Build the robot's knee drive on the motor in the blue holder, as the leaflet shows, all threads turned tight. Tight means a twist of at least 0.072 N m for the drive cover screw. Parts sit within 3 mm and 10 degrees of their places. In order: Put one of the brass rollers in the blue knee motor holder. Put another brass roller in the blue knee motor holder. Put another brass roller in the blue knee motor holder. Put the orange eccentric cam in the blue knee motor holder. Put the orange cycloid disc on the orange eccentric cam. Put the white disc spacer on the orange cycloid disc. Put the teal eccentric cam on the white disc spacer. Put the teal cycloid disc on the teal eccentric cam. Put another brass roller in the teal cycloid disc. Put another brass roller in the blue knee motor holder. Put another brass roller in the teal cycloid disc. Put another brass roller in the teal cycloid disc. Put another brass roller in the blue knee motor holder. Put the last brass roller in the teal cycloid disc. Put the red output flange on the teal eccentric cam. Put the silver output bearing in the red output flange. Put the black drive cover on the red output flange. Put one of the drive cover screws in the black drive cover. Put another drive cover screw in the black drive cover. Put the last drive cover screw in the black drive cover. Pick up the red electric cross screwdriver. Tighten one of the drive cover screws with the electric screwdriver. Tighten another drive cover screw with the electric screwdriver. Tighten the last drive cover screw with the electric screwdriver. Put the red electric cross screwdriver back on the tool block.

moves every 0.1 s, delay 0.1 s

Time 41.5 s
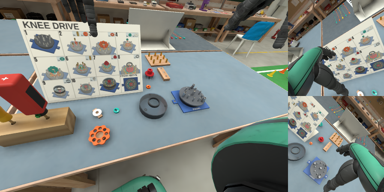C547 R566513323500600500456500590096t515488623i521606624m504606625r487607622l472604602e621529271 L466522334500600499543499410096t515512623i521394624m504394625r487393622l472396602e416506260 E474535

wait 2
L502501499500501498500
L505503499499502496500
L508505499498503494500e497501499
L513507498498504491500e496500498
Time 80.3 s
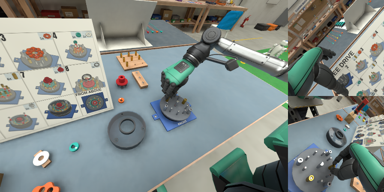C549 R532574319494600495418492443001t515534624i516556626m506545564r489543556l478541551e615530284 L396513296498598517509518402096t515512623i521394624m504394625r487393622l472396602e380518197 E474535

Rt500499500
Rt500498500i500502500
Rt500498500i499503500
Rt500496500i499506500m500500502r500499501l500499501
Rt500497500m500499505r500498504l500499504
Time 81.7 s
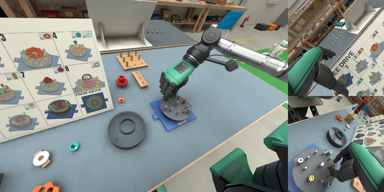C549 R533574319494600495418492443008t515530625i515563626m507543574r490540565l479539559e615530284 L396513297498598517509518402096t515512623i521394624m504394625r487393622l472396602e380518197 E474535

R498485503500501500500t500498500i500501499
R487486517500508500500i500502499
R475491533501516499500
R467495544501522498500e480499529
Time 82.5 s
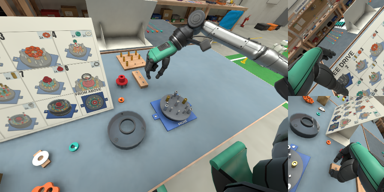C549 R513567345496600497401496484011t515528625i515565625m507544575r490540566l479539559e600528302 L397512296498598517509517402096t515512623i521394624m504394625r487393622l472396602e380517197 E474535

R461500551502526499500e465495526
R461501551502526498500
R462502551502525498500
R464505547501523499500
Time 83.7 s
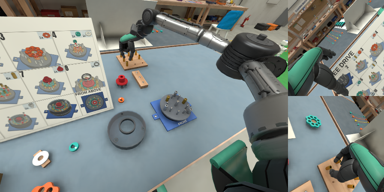C549 R485574383500600500411500546011t515528625i515565625m507544575r490540566l479539559e570527318 L396512296498598517509518402096t515512623i521394624m504394625r487393622l472396602e380517197 E474535

R500503500
R500506500
R500512500
R500515500
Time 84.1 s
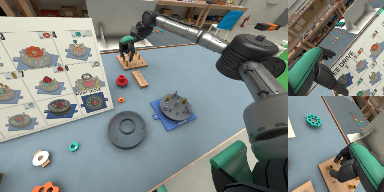C549 R485577383500600500411500546011t515528625i515565625m507544575r490540566l479539559e570528318 L396512296498598517509518402096t515512623i521394624m504394625r487393622l472396602e380517197 E474535

R500511500
hold
hold
Rt501504500i500499501
Rt500506500i500497501
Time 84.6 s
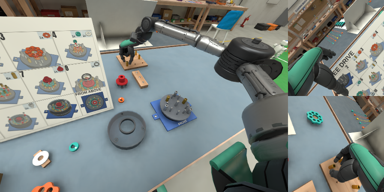C549 R485580383500600500411500546009t515530625i515565626m507544575r490540566l479539559e570529318 L396512296498598517509518402096t515512623i521394624m504394625r487393622l472396602e380517197 E474535

Ri500496500
Rt500505500i501493500
Rt500505500i500493500
Rt500505500i500494500
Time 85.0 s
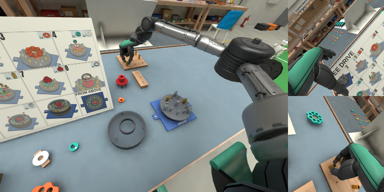C549 R485579383500600500411500546001t515535625i516560626m507544575r490540566l479539559e570529318 L396512296498598517509518402096t515512623i521394624m504394625r487393622l472396602e380517197 E474535

Rt500502499i500496499
Rt501507497i501493497m500500498r500500499l500500499
Rt501509497i501492497m500500497r500500497l501500497
Rt501510497i501491497m500500497
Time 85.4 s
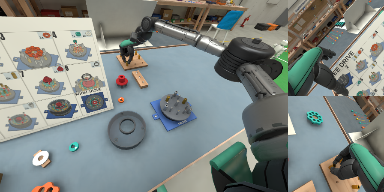C549 R485579383500600500411500546000t515536624i516558626m507544572r490540564l479539557e570529318 L396512296498598517509518402096t515512623i521394624m504394625r487393622l472396602e380517197 E474535

Rm500500497r500500497
Rm500500497r500500497l501500498
Rm500500497l500500498
R501498500m500500497r500500497l500500498
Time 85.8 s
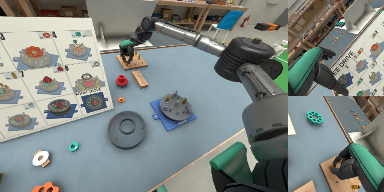C549 R485579383500600500411500546000t514536624i516558626m507544569r490540561l479539555e570529318 L396512296498598517509518402096t515512623i521394624m504394625r487393622l472396602e380517197 E474535

R501489500m500500497r500500497l500501498
R502479500
R512473501500501500500m500500497r500501498l500501498
R523472503500502500500
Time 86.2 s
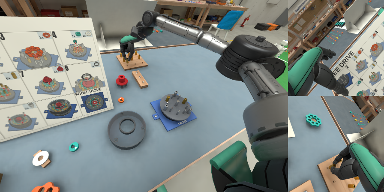C549 R487572383500600500412500547000t514536624i516558626m507544566r490540558l479540553e572527317 L396512296498598517509518402096t515512623i521394624m504394625r487393622l472396602e380517197 E474535

R528471505500503500500e516488494
R528474505m500501498r499501499l500501499e514488494
R521479503500502500500
R514486502
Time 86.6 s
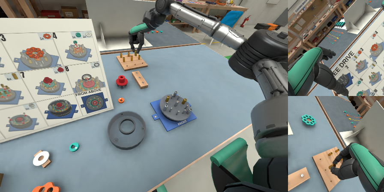C549 R498562386500600500413499550000t514536624i516558626m507545564r490541557l478541551e578523315 L396513297498598518509518402096t515512623i521394624m504394625r487393622l472396602e380518197 E474535

R507493501t502509497r500502499
hold
hold
hold
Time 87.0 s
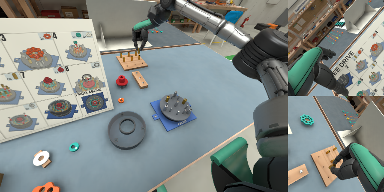C549 R500560386500600500414500550000t515536624i516558626m507545563r490543556l478541551e579523315 L396513297498598517509518402096t515512623i521394624m504394625r487393622l472396602e380518197 E474535

B499501498
B495506493
B490512487
B485518480
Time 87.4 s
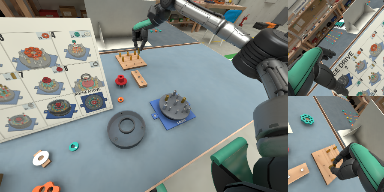C549 R500560386500600500414500550000t515536624i516558626m507545563r490543556l478541551e578523316 L396513297498599517509517402096t515512623i521394624m504394625r487393622l472396602e380517197 E474535

B481524473
B476529466
B473534461
B470538457
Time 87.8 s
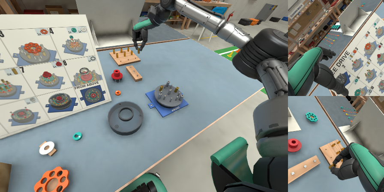C549 R500560386500600500414500550000t515536624i516558626m507545563r490543556l478541551e578523315 L396513297498598517509517402096t515512623i521394624m504394625r487393622l472396602e379518197 E474535

B468541454
R499499499 B466544451
B465545450
B465545450
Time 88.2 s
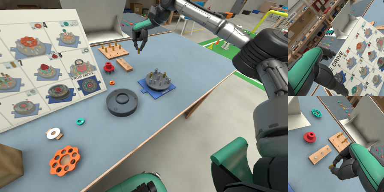C549 R500560386500600500414500550000t515536624i516558626m507545563r490543556l478541551e578523315 L396513297498598517509517402096t515512623i521394624m504394625r487393622l472396602e380518197 E474535

B466544450
B467542452
B469539456
B471536460
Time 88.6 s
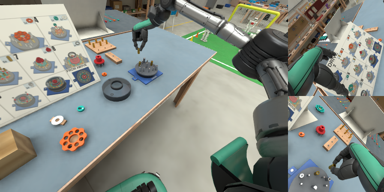C549 R500560386500600500414500550000t515536624i516558626m507545563r490543556l478541551e578523315 L396513297498598517509518402096t515512623i521394624m504394625r487393622l472396602e380518198 E474535

B475531464
B479526470
B483521477
B488515484
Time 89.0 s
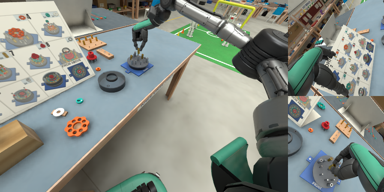C548 R500560386500600500414500550000t515536624i516558626m507545563r490543556l478541551e578523317 L396513297498598518509518402096t515512623i521394624m504394625r487393622l472396602e380518198 E474535

B494508491
hold
hold
hold
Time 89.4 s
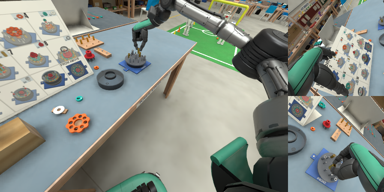C549 R500560386500600500414500550000t515536624i516558626m507545563r490543556l478541551e578523315 L396513297498598517509517402096t515512623i521394624m504394625r487393622l472396602e380518197 E474535

hold
hold
R501505500
R502511502500501500500
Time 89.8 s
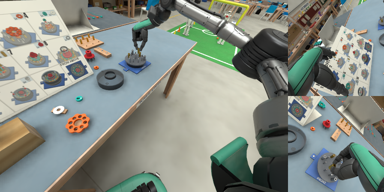C549 R500562386500600500414500550000t515536624i516558626m507545563r490543556l478541551e579523315 L396513297498598518509518402096t515512623i521394624m504394625r487393622l472396602e380518197 E474535

R501513502
R500510500
R500506499
hold
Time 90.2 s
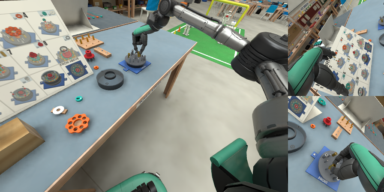C549 R500565386500600500414500551000t515536624i516558626m507545563r490543556l478541551e579525315 L396513297498598517509518402096t515512623i521394624m504394625r487393622l472396602e380518197 E474535

hold
hold
R501501500501500502500
R502502500502500504500
R503503501503500505500
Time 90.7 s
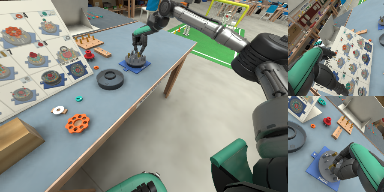C549 R500566386498600501414498551000t515536624i516558626m507545563r490543556l478541551e581526314 L396513297498598517509518402096t515512623i521394624m504394625r487393622l472396602e380518197 E474535

R502502501503500504500
R501502500502500503500
hold
R500501500
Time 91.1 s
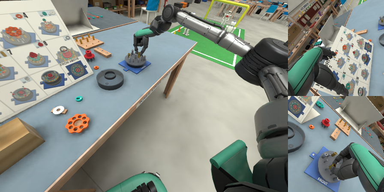C549 R501567387493600505414491551000t515536624i516558626m507545563r490543556l478541551e583527313 L396513297498598517509518402096t515512623i521394624m504394625r487393622l472396602e380518197 E474535

R500502500
R500505500
R500507500
hold
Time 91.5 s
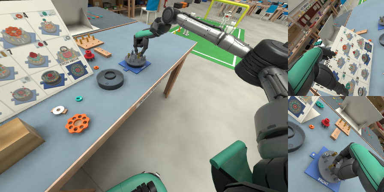C549 R501569387493600504414491551000t515536624i516558626m507545563r490543556l478541551e583528313 L396513297498598517509518402096t515512623i521394624m504394625r487393622l472396602e380518197 E474535

R500501499
hold
hold
R501500500500500501500
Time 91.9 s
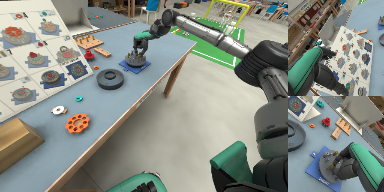C549 R501570387493600505414491551000t515536624i516558626m507545563r490543556l478541551e583528313 L396513297498598517509518402096t515512623i521394624m504394625r487393622l472396602e380518197 E474535

R501501500
R501505500501500501500
R500508500
R500510500t503508498
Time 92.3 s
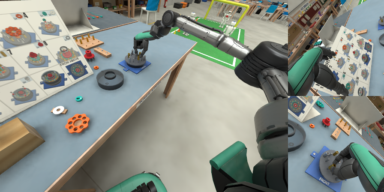C549 R501572387491599505414490551000t515536624i516558626m507545563r490543556l478541551e584529313 L396513297498598517509518402096t515512623i521394624m504394625r487393622l472396602e380518197 E474535

R500509500t502506499i501493498
Rt500502499i500498499
Rt499500500i500501500
Rt499499500i500502500
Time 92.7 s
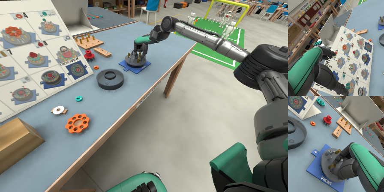C549 R501574387491599505414490551002t515535624i516558626m507545563r490543556l478541551e584530313 L396513297498598517509518402096t515512623i521394624m504394625r487393622l472396602e380518197 E474535

Rt500499500i500502500
R500500500t500498500i500502500
Rt500497500i499503500
Ri499503500m500500502r500499502l500499502
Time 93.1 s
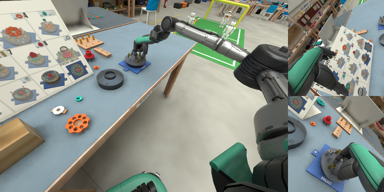C549 R501574387491599505414490551005t515533625i516561626m507545563r490543556l478541551e584530313 L396513297498598517509518402096t515512623i521394624m504394625r487393622l472396602e380518197 E474535

Rm500498504r500498503l500499503
Rm500497505r500499503
Rm499499506r500499506l501499505
Rr500499505
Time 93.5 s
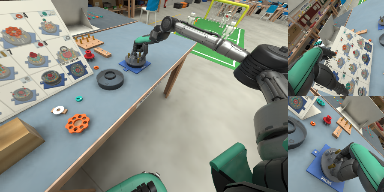C549 R501574387491599505414490551006t515531625i515563626m507542569r490541560l478540555e584530313 L396513297498598517509518402096t515512623i521394624m504394625r487393622l472396602e380518197 E474535

Rm500500503r500499505l501499504
Rm500500502r500500502
Rm500500502r500500502l500500502
R500498499m500500502
R500489499
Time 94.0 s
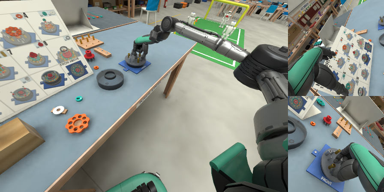C549 R501574387491599505414490551007t515531625i515563626m506543573r490540566l479539559e584530313 L396513297498598517509518402096t515512623i521394624m504394625r487393622l472396602e380518197 E474535

R501479500m500501502
R500476500e499490500
R500479499e498490501
R500487500
